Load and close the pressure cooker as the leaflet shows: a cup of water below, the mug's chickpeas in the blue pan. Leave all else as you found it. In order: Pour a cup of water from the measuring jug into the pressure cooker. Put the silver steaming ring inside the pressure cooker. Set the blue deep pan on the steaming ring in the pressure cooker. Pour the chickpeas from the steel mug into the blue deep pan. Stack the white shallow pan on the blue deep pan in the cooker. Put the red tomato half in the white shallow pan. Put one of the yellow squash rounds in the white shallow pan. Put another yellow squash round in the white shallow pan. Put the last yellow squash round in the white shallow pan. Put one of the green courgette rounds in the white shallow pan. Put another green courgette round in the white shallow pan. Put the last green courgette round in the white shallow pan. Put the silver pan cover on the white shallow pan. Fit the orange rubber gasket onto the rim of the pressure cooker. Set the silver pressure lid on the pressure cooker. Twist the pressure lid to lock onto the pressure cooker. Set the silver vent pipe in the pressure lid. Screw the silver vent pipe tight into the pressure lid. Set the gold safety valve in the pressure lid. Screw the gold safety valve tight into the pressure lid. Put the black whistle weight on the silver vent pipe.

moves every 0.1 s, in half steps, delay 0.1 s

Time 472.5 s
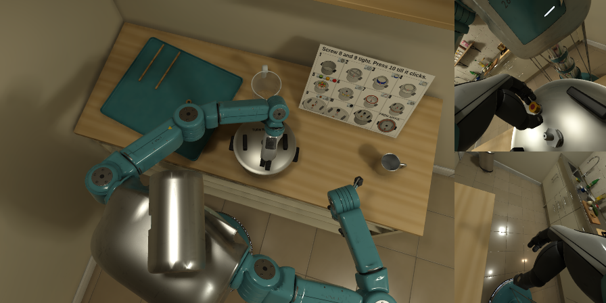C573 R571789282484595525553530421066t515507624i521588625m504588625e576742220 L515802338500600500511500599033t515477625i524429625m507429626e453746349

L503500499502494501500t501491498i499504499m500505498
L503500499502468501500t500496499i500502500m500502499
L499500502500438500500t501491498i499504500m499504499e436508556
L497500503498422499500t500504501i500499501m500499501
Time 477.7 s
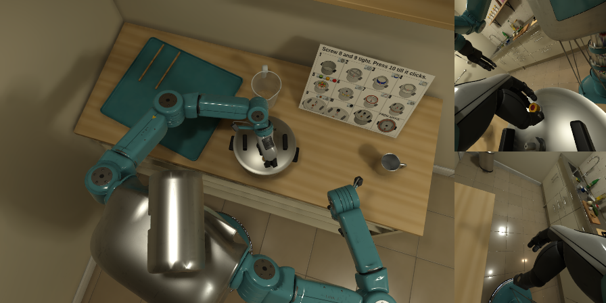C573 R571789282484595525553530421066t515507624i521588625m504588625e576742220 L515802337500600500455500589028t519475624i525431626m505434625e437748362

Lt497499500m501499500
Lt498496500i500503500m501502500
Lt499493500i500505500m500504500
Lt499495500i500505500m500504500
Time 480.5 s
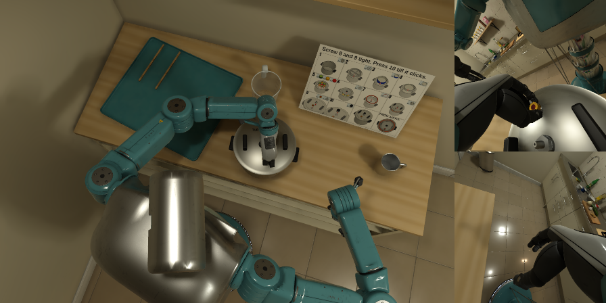C573 R571789282484595525553530421066t515507624i521588625m504588625e576742220 L515802337501600500482500598012t519469624i524440626m505444624e444748357

L498500499502520501500t497469486i496522490
L498500499502514501500
L496500500501510503500
L496500500499510502500t493469486i496523490m499511494
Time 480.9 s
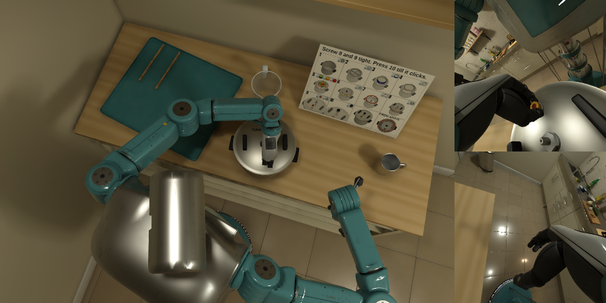C573 R571789282484595525553530421066t515507624i521588625m504588625e576742220 L515802337501600500496500600012t523469624i523439626m506444625e448747354

L496500500501510503500
L496500500502510501500t491469486
L496500500502510501500
L497500501501510503500
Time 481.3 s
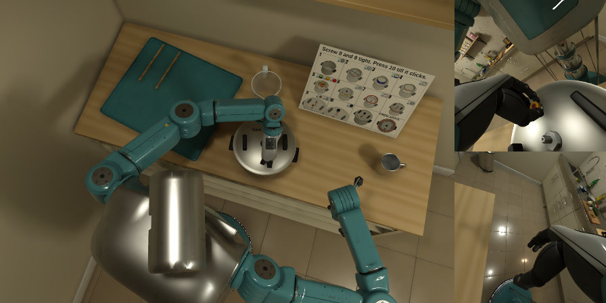C573 R571789282484595525553530421066t515507624i521588625m504588625e576742220 L515802337501600500501500600010t523468624i528441626m506445624e450747352

L497500501501510503500t490470486
L496500500501510503500
L500500500500498500500
Lt491470486m500510495
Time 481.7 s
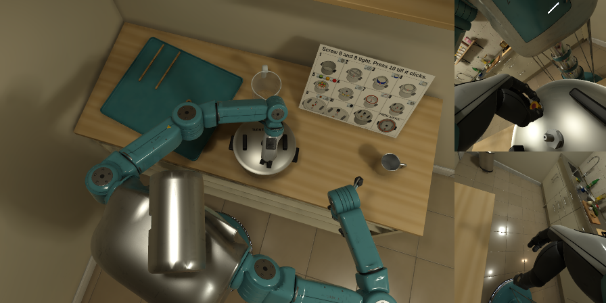C573 R571789282484595525553530421066t515507624i521588625m504588625e576742220 L515802337500600500507500600010t521468624i529441626m505445624e452747350

hold
L500500500
hold
Lt495480493i493515494m500506497
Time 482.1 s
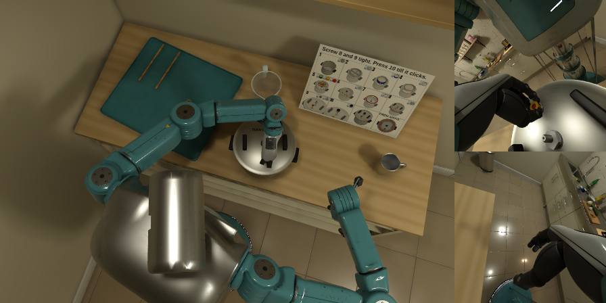C573 R571789282484595525553530421066t515507624i521588625m504588625e576742220 L515802337501600500504500600011t519469624i529441626m506445624e451747351

Lt499495499i498503499m500502499
Lt500501500i501500500m500499500
Lt500501500i501499500m500498500
Lt500502500i501499500m500498500
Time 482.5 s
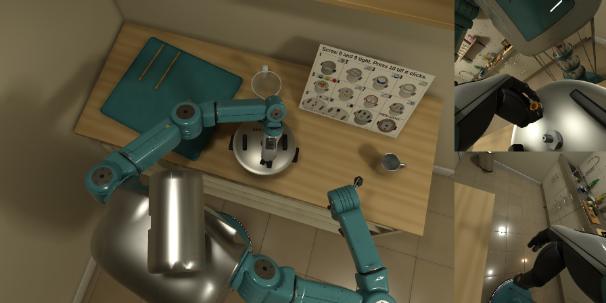C573 R571789282484595525553530421066t515507624i521588625m504588625e576742220 L515802337501600500504500600014t519470624i529440626m505444625e451747351

Lt500502500i500498500m500497500
Lt499506500i499492499m500490500
Lt497509500i497489499m500486500
Lt497506500i497492499m501489500
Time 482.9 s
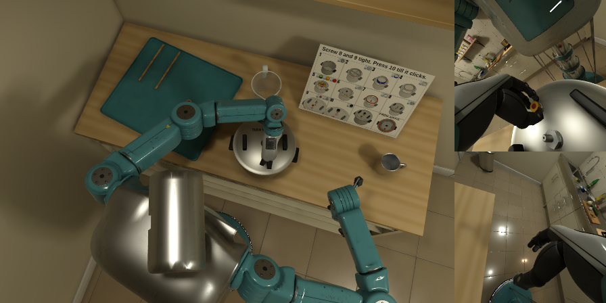C573 R571789282484595525553530421066t515507624i521588625m504588625e576742220 L515802337501600500504500600024t519474624i529435626m505437625e451747351

Lt497501500i497496500m501495501
Li497500500
hold
hold
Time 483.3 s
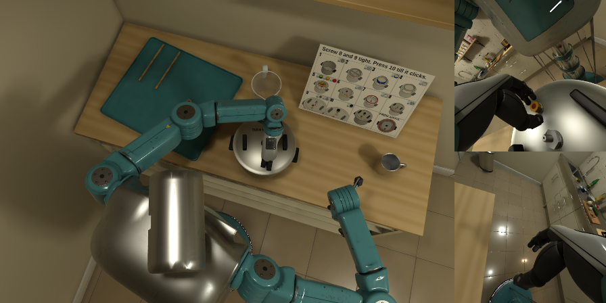C573 R571789282484595525553530421066t515507624i521588625m504588625e576742220 L515802337501600500504500600034t516477624i525429625m506429625e451747351

hold
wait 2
L497500501m500501500
L497500503501494503500t500493499i500503500m500504499
L497500503501468503500t500498500i500502500m500501500
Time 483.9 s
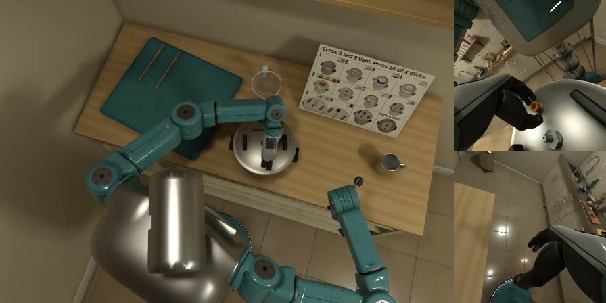C573 R571789282484595525553530421066t515507624i521588625m504588625e576742220 L515802337501600500504500600033t515477624i524429625m506430626e451747351

L499500502500438500500t500492499i500504500m500504499
L499500502501422498500t500502500i500501500m500499500e421510556
L497500501499424497500i500499500
L498498499498452499500i500499500
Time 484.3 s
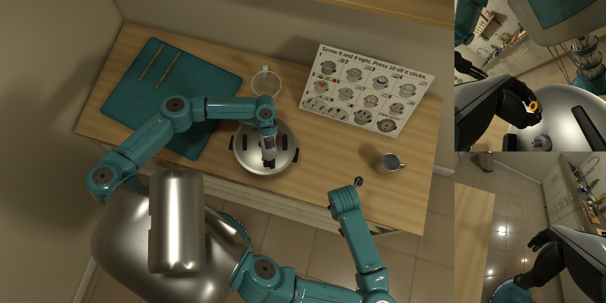C573 R571789282484595525553530421066t515507624i521588625m504588625e576742220 L515802338499600501468499595024t516472624i524433625m506433625e440749359

L501498498498482499500i500499500
hold
hold
Lt500499500i500502500m500502500
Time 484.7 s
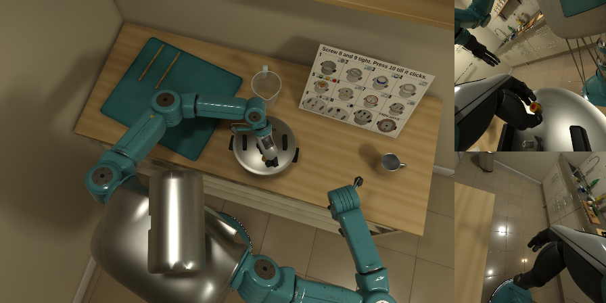C573 R571789281484595525553530421066t515507624i521588625m504588625e576742220 L515802338500600500448500585029t515475624i524431625m506431625e434749363

Lt500496500i500505500m500505500
hold
Li500505500m500505500
Lt500497500i500505500m500505500
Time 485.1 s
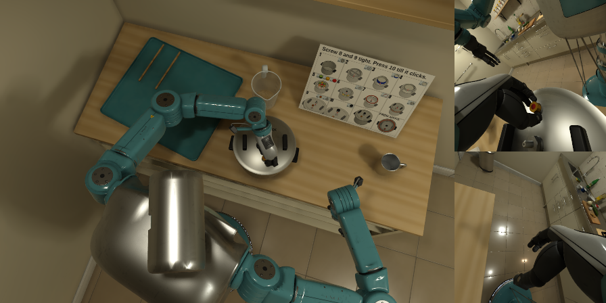C573 R571789282484595525553530421066t515507624i521588625m504588625e576742220 L515802338500600500448500586022t515472624i524436625m506435625e434749363

Li500505500m500505500
Lt500497501i500500499m500505500
Lt500502500i500499499m500505500
Lt500495499i499505499m500502499
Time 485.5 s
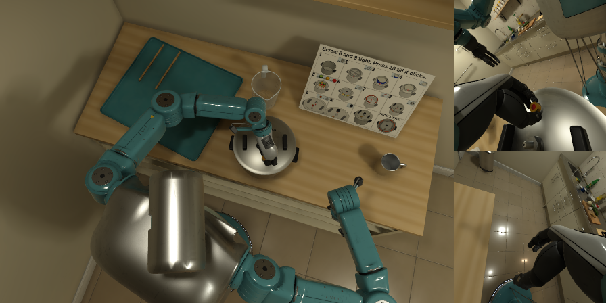C573 R571789281484595525553530421066t515507624i521588625m504588625e576742220 L515802337500600500448500586017t515471624i524438626m506440625e434749363

Lt501482494i498512497m499507496
Lt502476491i498515496m499511494
hold
Lt503478492
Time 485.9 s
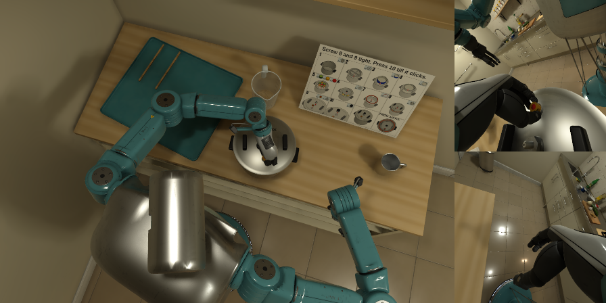C573 R571789282484595525553530421066t515507624i521588625m504588625e576742220 L515802338500600500448500586014t515469624i524439625m506442625e434749363

Li497514495
hold
L499500502500510500500
L500500500500520500500
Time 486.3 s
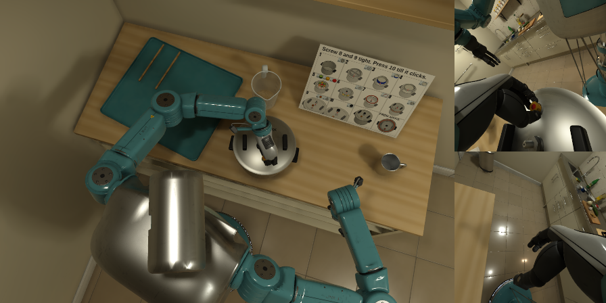C573 R571789282484595525553530421066t515507624i521588625m504588625e576742220 L515802338500600500448500586013t515468624i525439626m506442625e434749363

L500500500501524503500t502477492i497515495m500511495
L498500499501524503500t502473489i496517493m500511494
L498502499500524500500t502470487i496519492m499512493
L496502498500526500500t501469486i496520492m499513493
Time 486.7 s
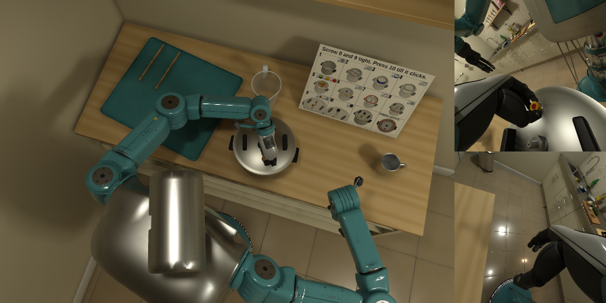C573 R571789282484595525553530421066t515507624i521588625m504588625e576742220 L515802338500600500462500592013t518469624i525439626m506443624e439749360

L496500500500526500500t500469486m499512494
L498500499502526501500
L498500499502526501500
L498500499500524500500
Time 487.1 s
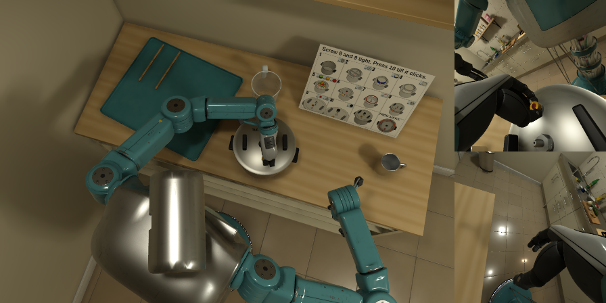C573 R571789282484595525553530421066t515507624i521588625m504588625e576742220 L515802338500600500479500598012t519468624i525439626m505444624e443749357

L498500499500518500500t497470487m500510495
L498500499502512501500
L498500499502510501500t495470486i495521491
L498500499500510500500
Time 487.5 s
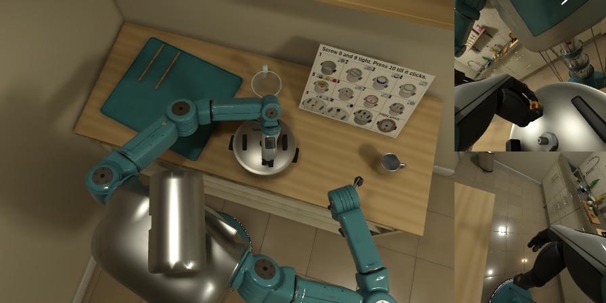C573 R571789282484595525553530421066t515506624i521588625m504588625e576742220 L515802337500600500492500600011t521468624i525439626m505446624e447748354

L498500499500510500500
L498500499502510501500t494470487i498523491m501508496
L498500499502514501500
L498500499499520502500t492471487
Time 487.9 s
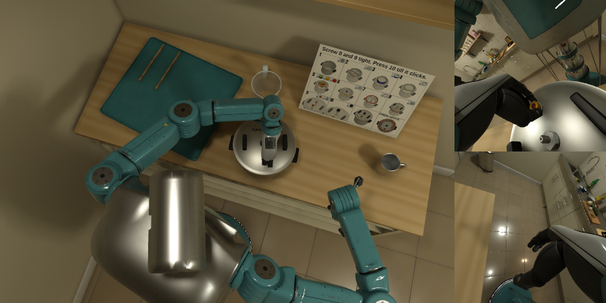C573 R571789282484595525553530421066t515507624i521588625m504588625e576742220 L515802337500600500498500600011t521467623i522437626m504446624e449748353

L498500499499516502500
hold
Lt492471487m500506497
L498500499500500500500
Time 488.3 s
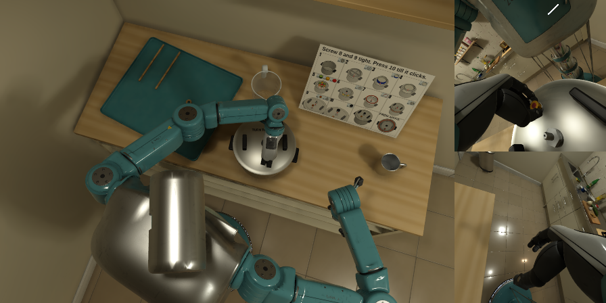C573 R571789282484595525553530421066t515507624i521588625m504588625e576742220 L515802337500600499508501600010t520467623i525438626m505447624e453747350

hold
Lt491471487i496523490
hold
Lt512475489i495521492m500510494
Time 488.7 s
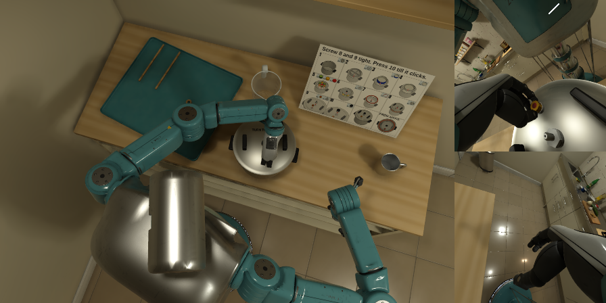C573 R571789281484595525553530421066t515507624i521588625m504588625e576742220 L515802336500600499508501600000t506456619i526442625m505447623e453747350

Lt512481492m500514493
Li495511496m499516492
Lt508484492i496511496m495517492
L500500500500500500500t507483492i497511496m496518491
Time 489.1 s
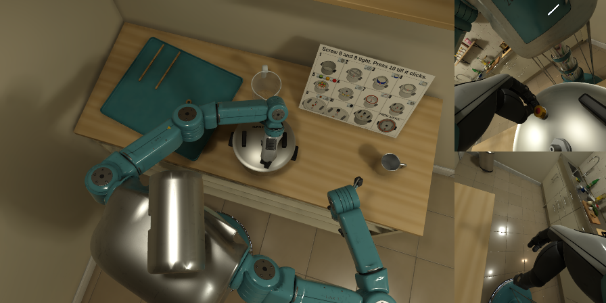C573 R571789281484595525553530421066t515507624i521588625m504588625e576742220 L515802337500600499508501600000t512450618i523451623m505445625e452747350

Li497512495m501517491
L501502503t505482491i496512495m496518491
Lm496519490
Li499513494
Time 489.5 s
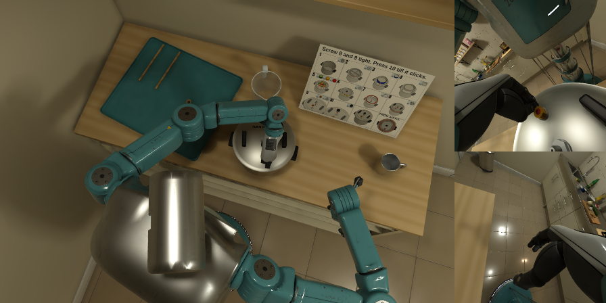C573 R571789282484595525553530421066t515507624i521588625m504588625e576742220 L515802336500600499508501600000t510450619i518452624m507446626e453747350

Lt509481490
Li500513494
Lt507482489i496511495
Li496509496m497518490
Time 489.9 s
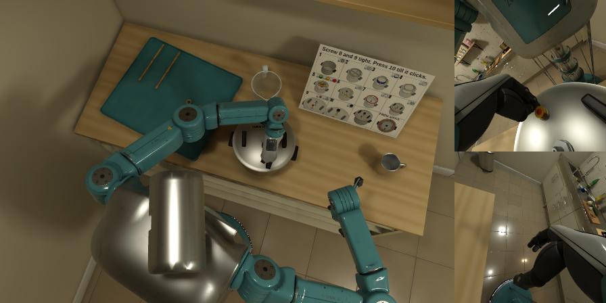C573 R571789281484595525553530421066t515507624i521588625m504588625e576742220 L515802336500600499508501600000t513450619i524455623m507446626e453747349

Lt506491493i500503498m498511493
Lt504511501i503488502m499495498
Lt503527504i504478503m499484500
Lt503529505i503475504m499482502
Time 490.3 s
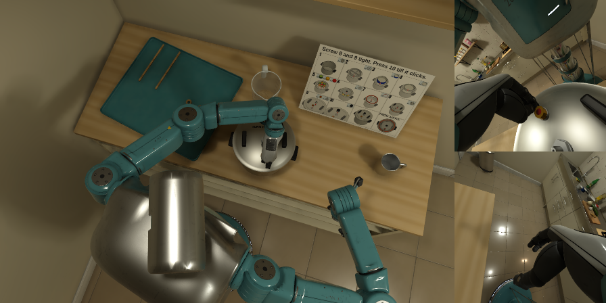C573 R571789281484595525553530421066t515507624i521588625m504588625e576742220 L515802336500600499508501600000t513452618i523449624m506444625e453747349

Lt502529506i501484501m499486502
Lt503529506m499495500
Lt502527505m500499499
Lt502526504
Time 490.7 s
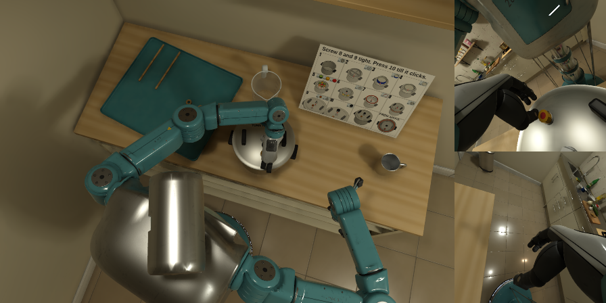C573 R571789281484595526553530421066t515507624i521588625m504588625e576742220 L515801335500600499509501600023t515466621i525429626m506428627e453747349

Lt501525503i499500499m501501499
Lt502522503
hold
Lt503502501
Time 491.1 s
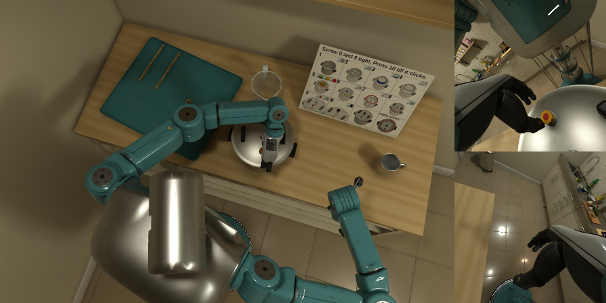C573 R571789282484595525553530421066t515507624i521588625m504588625e576742220 L515802336500600499508501600045t515489625i524429625m506429626e453747350

Lt501496501
Lt500492500
Lt500489500
Lt500487499
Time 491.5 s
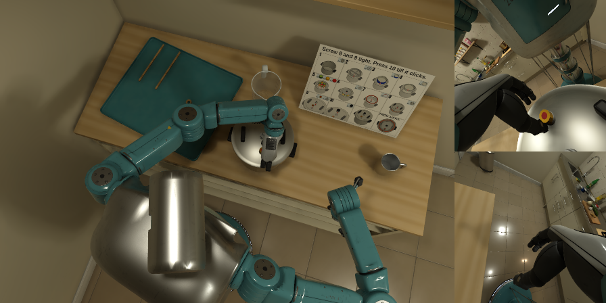C573 R571789282484595525553530421066t515507624i521588625m504588625e576742220 L515802337500600499508501600048t516492626i524429625m507429626e453747350

Lt501487499
Lt502487499
L498498499t503494499i500496500m500496500
L499490502t503498499i500495500
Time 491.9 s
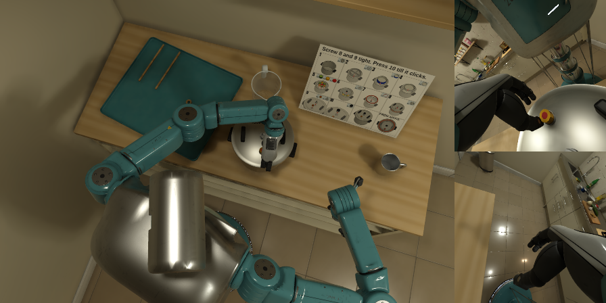C573 R571789281484595525553530421066t515507624i521588625m504588625e576742220 L515802337500600499508501600036t514480625i524429625m507429626e453747350

L500478504t503501499m500496500
L500462504t503502500
L498448504502498501500t503503500e492464514
L492434508500492500500t500503501e480456528
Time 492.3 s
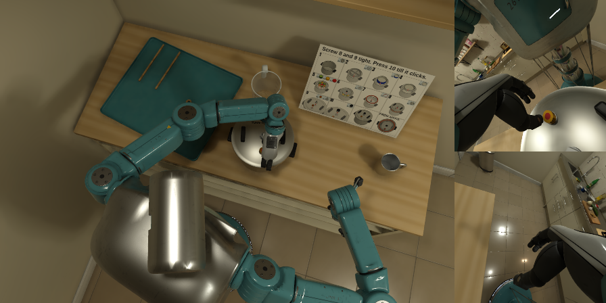C573 R571789281484595525553530421066t515507624i521588625m504588625e576742220 L515798337500600499508501600039t516478624i524424625m507424626e453745350

L485428515500484500500t498503500e468466536
L475448529500474500500
L469474537500466500500
L465492542500462500500
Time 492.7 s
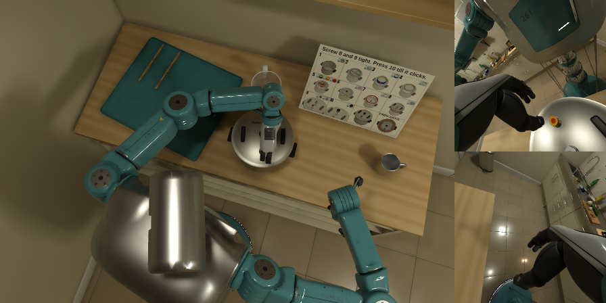C573 R571789281484595525553530421066t515507624i521588625m504588625e576742220 L512784340500600500497500600043t516481624i524424625m507424626e446738357

L463496541500462500500
L463496541498462499500
L463496541498462499500
L463498541500462500500
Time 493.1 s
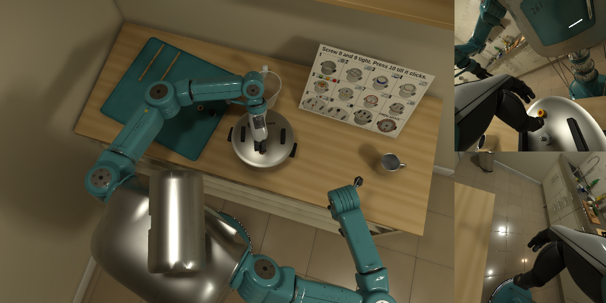C573 R571789282484595525553530421066t515507624i521588625m504588625e576742220 L505783349500600500469500595043t515482624i524424625m507424626e431740366

L465498542500462500500e433498522
L465498542500460500500e431494519
L463498541500460500500e433494516
L463500541500462500500e434496512
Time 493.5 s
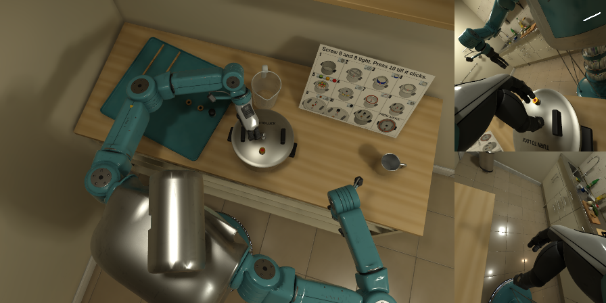C573 R571789282484595525553530421066t515507624i521588625m504588625e576742220 L497782358500600500444500583043t515482624i524424625m507424626e417740371

L465500544500462500500
L465500542500462500500
L465500542500462500500
L463504541500462500500
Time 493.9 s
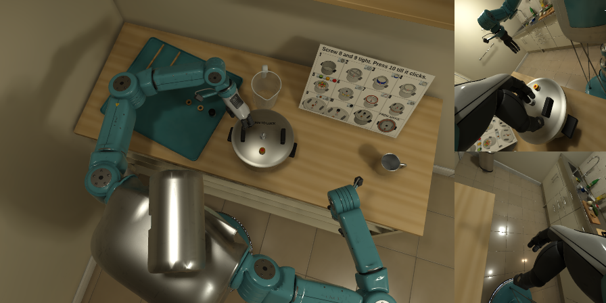C573 R571789282484595525553530421066t515507624i521588625m504588625e576742220 L490782367500600500423500563043t515482624i524424625m507424626e403739373

L463512541500462500500
L463520541500462500500
L463528541500462500500
L465536542500462500500
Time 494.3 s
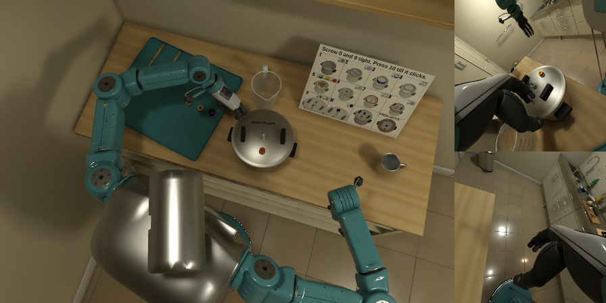C573 R571789282484595525553530421066t515507624i521588625m504588625e576742220 L481785377500600500407500536043t515482624i524424625m507424626e389740372

L465542542500460500500e456504491
L465550542500460500500
L463556543500462500500
L463564541500462500500
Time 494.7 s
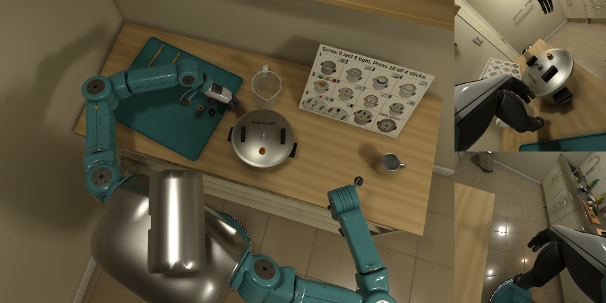C573 R571789282484595525553530421066t515507624i521588625m504588625e576742220 L474795386500600500400500508043t515482624i524424625m507424626e380742370

L465568542502462501500
L465574542502462501500
L465576542500462500500
L467570538501464498500
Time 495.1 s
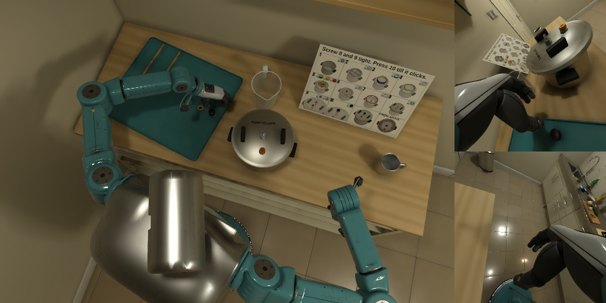C573 R571789282484595525553530421066t515507624i521588625m504588625e576742220 L467808394500600500401500483043t515482624i524424625m507424626e377745368

L471562533503470499500
L479546524502478501500e497512497
L488528514500486500500
L494512508
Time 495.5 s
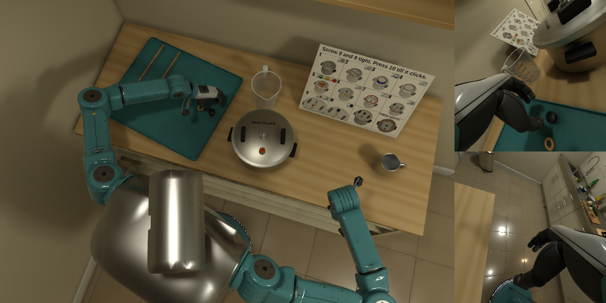C573 R571789282484595525553530421066t515507624i521588625m504588625e576742220 L461821400500600500408500462043t515482624i524424625m507424626e375750367

hold
hold
hold
hold
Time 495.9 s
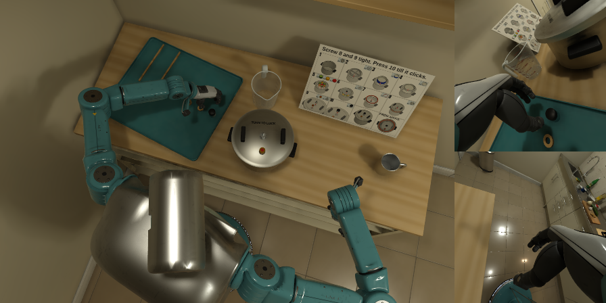C573 R571789282484595525553530421066t515507624i521588625m504588625e576742220 L460822402501600500409501459043t515482624i524424625m507424626e375750367

L502508496
L502520494
L502538494499498502500
L502552494
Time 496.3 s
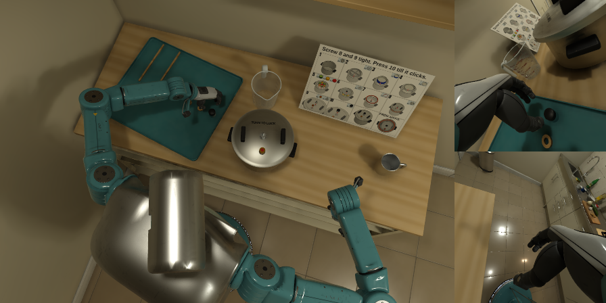C573 R571789282484595525553530421066t515507624i521588625m504588625e576742220 L460824401500600500409501459043t515482624i524424625m507424626e375751366

L502558494
L501552498
L500540500
L500528500
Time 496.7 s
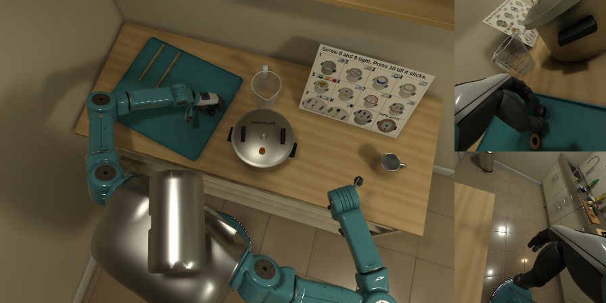C573 R571789282484595525553530421066t515507624i521588625m504588625e576742220 L461835400500600500409500459043t515482624i524424625m507424626e378757366

hold
L500504500
hold
hold
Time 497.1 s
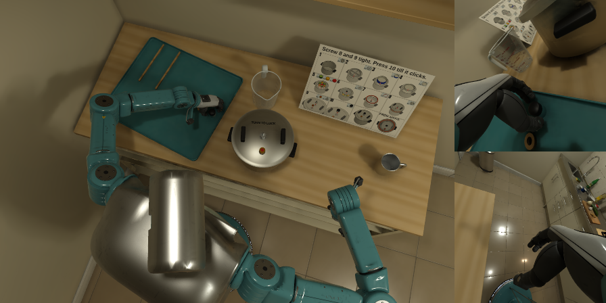C573 R571789282484595525553530421066t515507624i521588625m504588625e576742220 L461839400500600500409500459043t515482624i524424625m507424626e380759365

Lt500496500i500505500m500506500
hold
Lt500496500i500505500m500506500
Lt500496500i500505500m500506500
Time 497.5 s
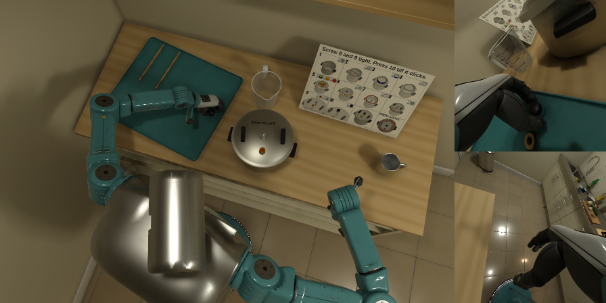C573 R571789282484595525553530421066t515507624i521588625m504588625e576742220 L461839400500600500409500459036t515479624i524428625m507429626e379759365

Li500505500m500506500
Lt500497500i500505500m500506500
Lt500497500i500505500m500506500
Lt500496500i500505500m500501499
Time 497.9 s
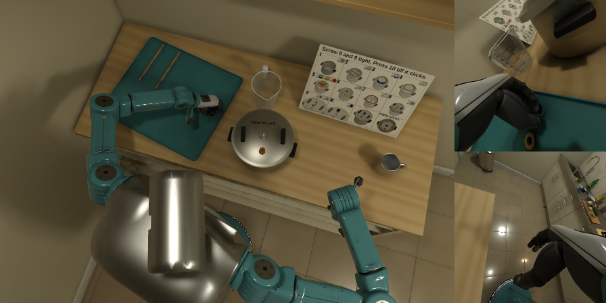C573 R571789282484595525553530421066t515507624i521588625m504588625e576742220 L461839400500600500409500459027t515476624i524433625m507435626e380759365

Lt500501500i500505500
Lt500499500i500501500m500502499
Lt500493499i499503499m500506499
Lt501486497i499505498m499508498
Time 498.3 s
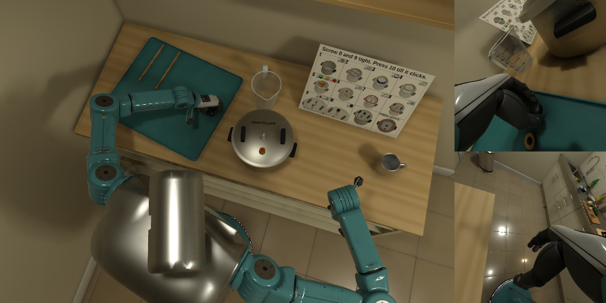C573 R571789282484595525553530421066t515507624i521588625m504588625e576742220 L461839400500600500409500459025t515476624i524437626m507437625e379759365

Lt501486497
Lt501485496i499506498m499508497
hold
Li499507498
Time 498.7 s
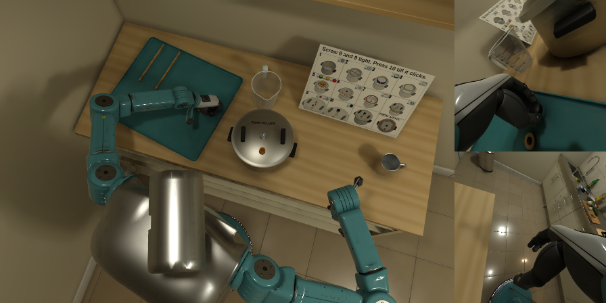C573 R571789282484595525553530421066t515507624i521588625m504588625e576742220 L461839400500600500409500459022t516474624i524437625m506438625e379759365

Lt501485496
hold
L500494500m500508497
L500484500t501484496
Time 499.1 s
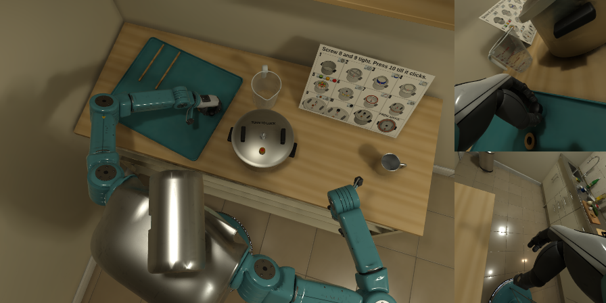C573 R571789282484595525553530421066t515507624i521588625m504588625e576742220 L461839400500600500409500459021t516474624i524437625m506438625e379759365

L500464500m500509497
L500442500i498508498
L500418500t501483495e480458507
L503402497t501481495m500510496e479450509
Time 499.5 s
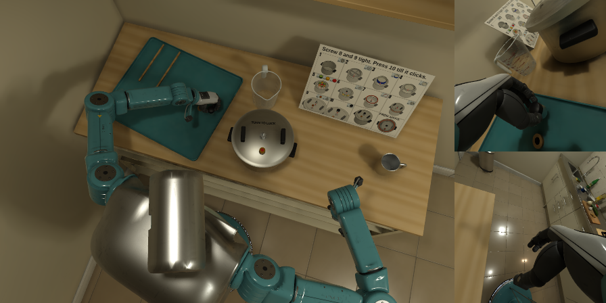C573 R571789282484595525553530421066t515507624i521588625m504588625e576742220 L461830400500600500409500459021t516474624i524438625m506438626e377755366

L512396492i499509497
L523400481500496500500
L540406471500494500500
L554420459498490499500
